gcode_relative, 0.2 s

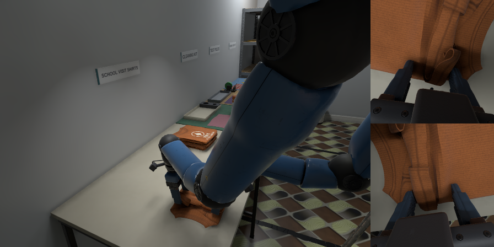R 454 48 36, 14 4 -99, 61 -79 5, 64. L 569 139 37, -4 -15 -99, -61 78 -9, 64. Base. Camera -71 446 619, 82 -43 -37, -47 -88 -3

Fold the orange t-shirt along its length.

T1 G91 G1 X-0.4 Y1.7 Z-0.3
T2 G91 G1 X-1.0 Y0.7 Z-0.3 A0.2 B0.0 C0.1 S63.7
